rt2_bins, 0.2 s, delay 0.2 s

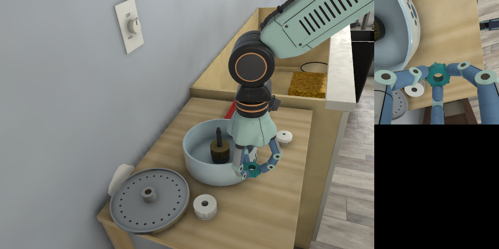R 348 91 942, 1 0 -100, -77 64 -1, 30, tips 0 -22 144, 22 12 146, -18 12 145. Base. Camera 186 500 1373, 51 -65 -57, -83 -54 -13

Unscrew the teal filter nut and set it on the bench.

0 118 134 105 127 128 105 188 128 128 128 128 128 128 128 128 128 128 128 128
